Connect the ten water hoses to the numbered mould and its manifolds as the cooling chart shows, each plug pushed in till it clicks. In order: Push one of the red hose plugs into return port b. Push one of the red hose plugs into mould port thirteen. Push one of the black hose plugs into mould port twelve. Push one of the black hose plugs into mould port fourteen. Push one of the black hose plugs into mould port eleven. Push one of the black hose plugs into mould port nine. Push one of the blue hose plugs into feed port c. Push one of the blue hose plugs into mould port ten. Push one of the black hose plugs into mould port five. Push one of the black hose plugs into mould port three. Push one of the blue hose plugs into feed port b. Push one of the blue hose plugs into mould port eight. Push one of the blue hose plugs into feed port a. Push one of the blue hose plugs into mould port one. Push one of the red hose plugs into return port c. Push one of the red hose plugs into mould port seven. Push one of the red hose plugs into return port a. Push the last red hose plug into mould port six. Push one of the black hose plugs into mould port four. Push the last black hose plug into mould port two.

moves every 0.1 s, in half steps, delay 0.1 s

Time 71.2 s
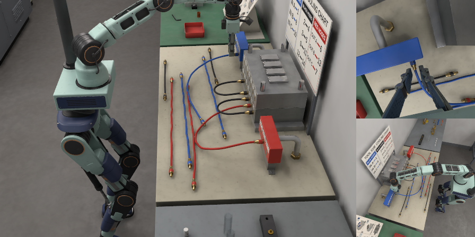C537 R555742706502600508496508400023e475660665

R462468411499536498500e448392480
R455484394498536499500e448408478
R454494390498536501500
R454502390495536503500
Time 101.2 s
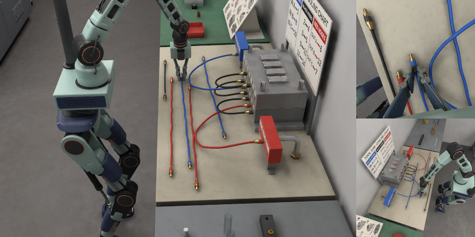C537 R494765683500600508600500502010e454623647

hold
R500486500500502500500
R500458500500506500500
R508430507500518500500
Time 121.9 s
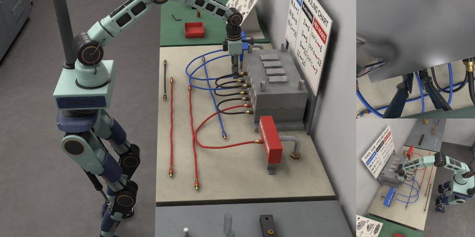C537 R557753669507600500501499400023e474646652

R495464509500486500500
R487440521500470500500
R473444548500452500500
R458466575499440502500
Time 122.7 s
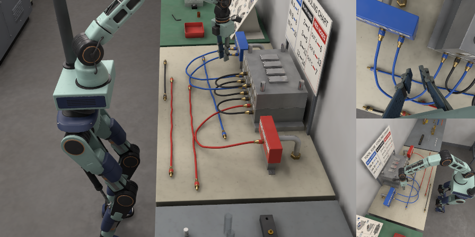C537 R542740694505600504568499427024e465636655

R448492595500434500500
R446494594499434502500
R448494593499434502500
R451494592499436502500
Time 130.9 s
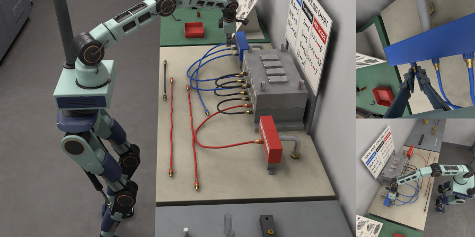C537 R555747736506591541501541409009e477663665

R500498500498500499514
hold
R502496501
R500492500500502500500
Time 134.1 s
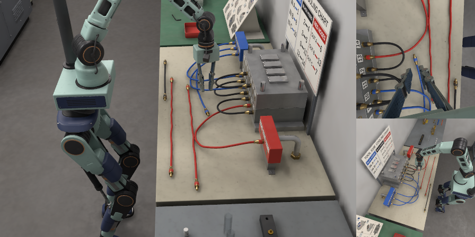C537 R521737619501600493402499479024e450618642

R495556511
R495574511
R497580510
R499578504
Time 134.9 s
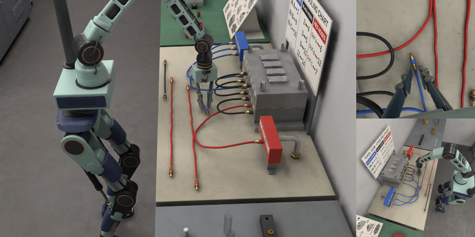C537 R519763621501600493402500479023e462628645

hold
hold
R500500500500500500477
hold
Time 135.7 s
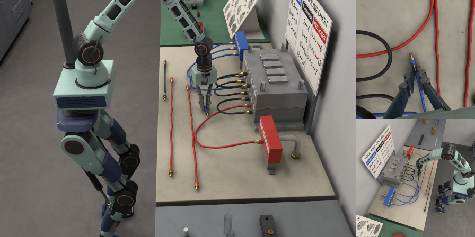C537 R519765622501600493402500479009e463629645

R500484500
R499456502
R491428510501492498500
R475414521500480500500
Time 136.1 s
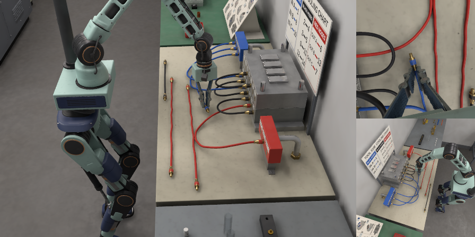C537 R519756622503600494403501476009e457624645

R457422539499466502500
R441450555499450502500
R445470565499442502500
R464474569499440502500
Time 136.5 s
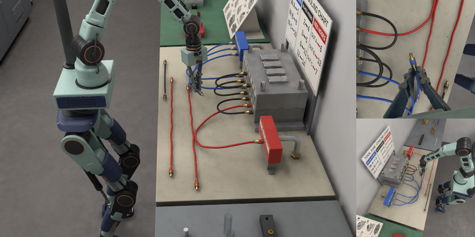C537 R507744633506600494417501445009e440613643

R502474570499440502500
R547472571499442502500
R576470572501444502500
R585472572501446502500
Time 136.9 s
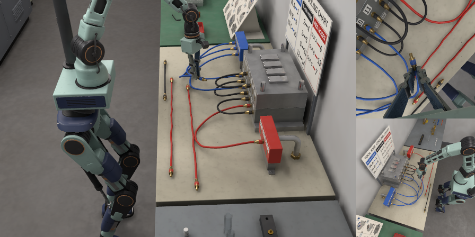C537 R514737649506600496449500414009e441613644

R589470571500446500500
R589470571501446498500
R589482565501452498500
R587500556501460498500
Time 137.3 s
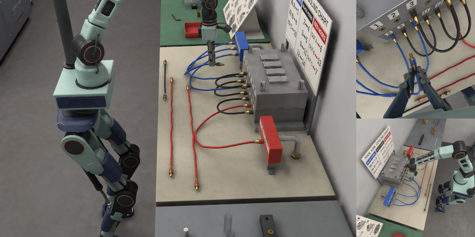C537 R534731665507600499487500401009e452622648

R575516542502472499500
R556526521502486499500
R533524508
R514512502
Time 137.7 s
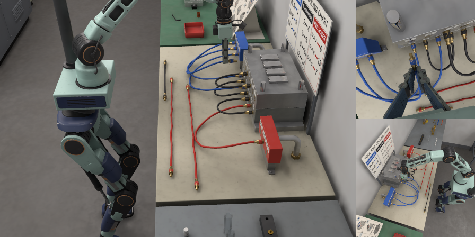C537 R546735671506600500501500400009e462631651

R502500501501500498500
hold
R500500500
hold
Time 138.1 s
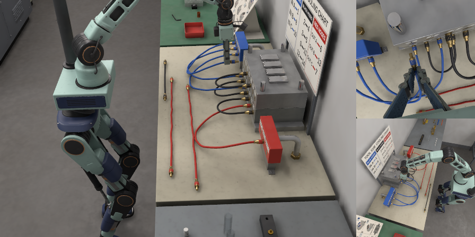C537 R547736671507600501501501400009e463632651

R508500494
R519500485498500499500
R524502482
R522502488
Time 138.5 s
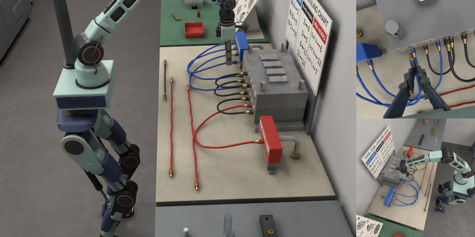C537 R549736669507600500501500400009e464633650

R518500495
R517498499499500498500
R519500500
R521498500
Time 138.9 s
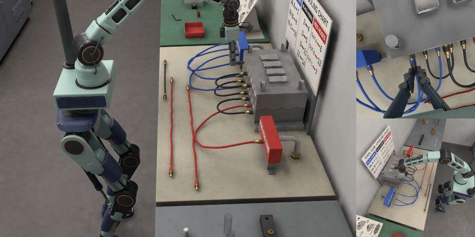C537 R553737668507600499501499400009e468637650

R525496499501500496500
R528496498
R534496498
R540496498
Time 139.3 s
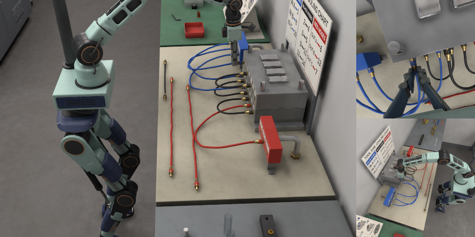C537 R556736668506600500501500400010e470640650

R538496499500500492500
hold
R520498498
R502500499500500492500
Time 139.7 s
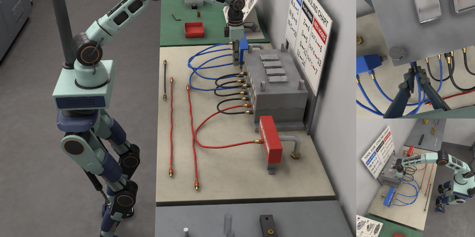C537 R557736668506600500501500400009e471641650

R492500498499500496500
R492500498
hold
hold
R498500499499500502514
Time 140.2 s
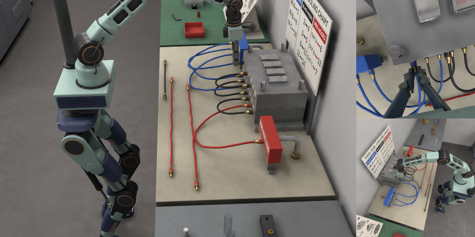C537 R557736668509600500501500400009e469638650

R500500500
R502498501
R502492499501502498500
R497466489501512498500
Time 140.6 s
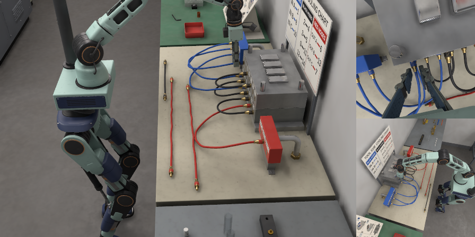C537 R557736668508600500501500400024e469639650

R490444472502522501500
R476454434502530501500
R464480399500534500500
R459496383499536502500e470460470
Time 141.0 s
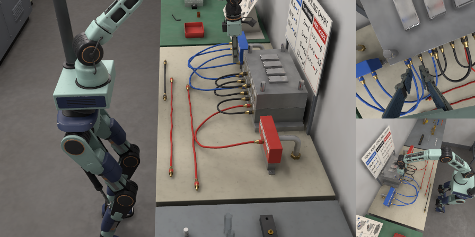C537 R553727658508600499483500401024e464630645

R457504380499534502500e474468469
R459508381499532502500e479472466
R459508381499532502500
R457510380499534502500
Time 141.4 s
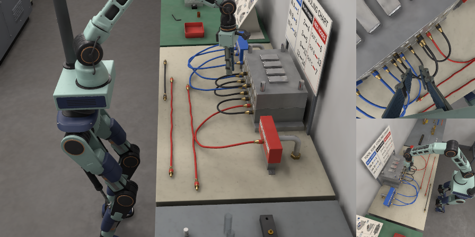C537 R546728635507600497461500408024e459624639

R457510382500532500500
R457510380500532500500
R457508380499532502500
R459510383499532502500
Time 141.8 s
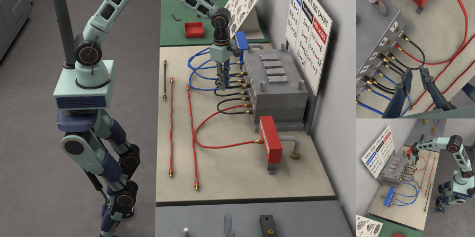C537 R536730604506600496437501423024e457620629

R459510383500532500500
R457508380500534500500
R457508380498532501500
R459510383499532502500
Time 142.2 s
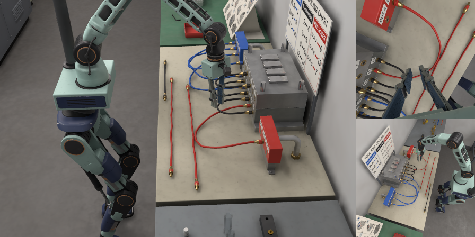C537 R527732578504600495419501441024e458621619

R459510383500532500500
R459508383498532499500
R457508382498532499500
R459510381500532500500e520530450
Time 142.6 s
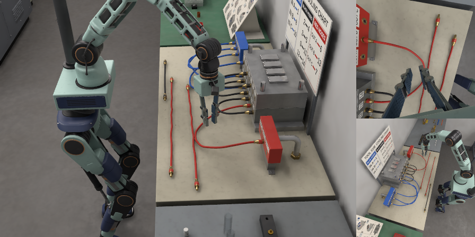C537 R520734555503600494408500460024e460624611

R459510383500532500500
R459510383498532499500
R461508390498532499500
R466508406500526500500
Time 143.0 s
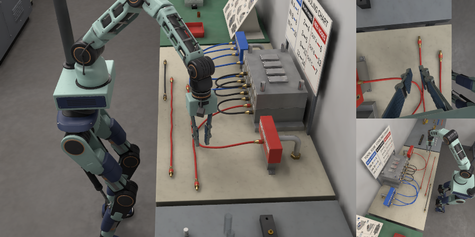C537 R511736528501600494401500484024e464631598

R476506430500518500500
R486502462498510499500
R497500491
hold
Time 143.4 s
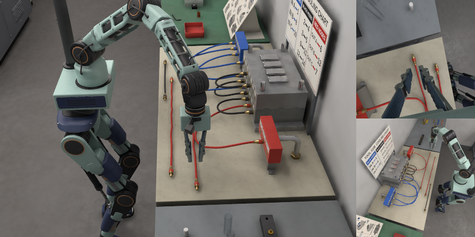C537 R506738512500600495400500499024e465637588

R500500500
R500504500
R503526505
R507552512498502501500
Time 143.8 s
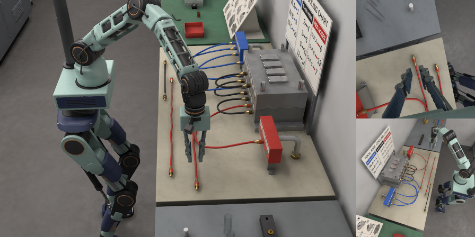C537 R506738513500600494400500499024e466637588

R507574512
R505582510
R503578505
R499568502
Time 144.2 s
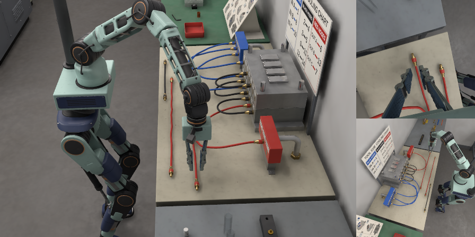C537 R507755515499600493400499500024e470644587

R499552502
R500534500
R500516500
R502504501
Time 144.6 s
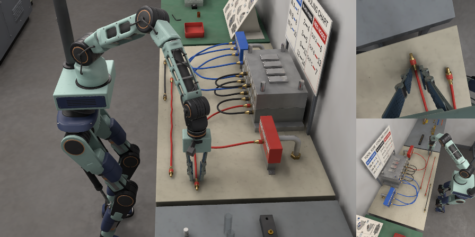C537 R507765515499600493400499500024e472648586

hold
hold
R500500500500500500476
hold
hold
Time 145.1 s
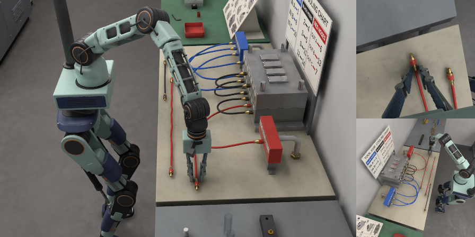C537 R507765515500600493400500500020e472648586

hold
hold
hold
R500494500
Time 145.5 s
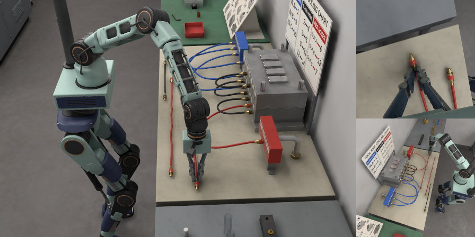C537 R507765515500600493400500500010e472648586

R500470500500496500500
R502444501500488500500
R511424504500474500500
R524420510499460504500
